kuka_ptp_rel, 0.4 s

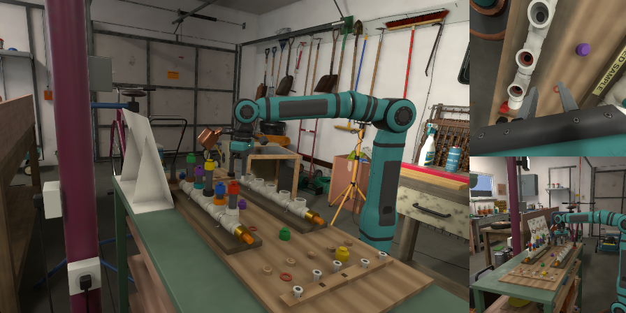R joints 27 -4 100 0 84 31, 561 -251 98, 0 0 -100, 84 54 0, 39. Camera 1126 525 376, -55 -80 -22, -83 55 6

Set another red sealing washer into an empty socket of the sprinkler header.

PTP_REL {A1 0.58, A2 3.48, A3 -0.61, A4 -0.08, A5 -2.96, A6 5.55}
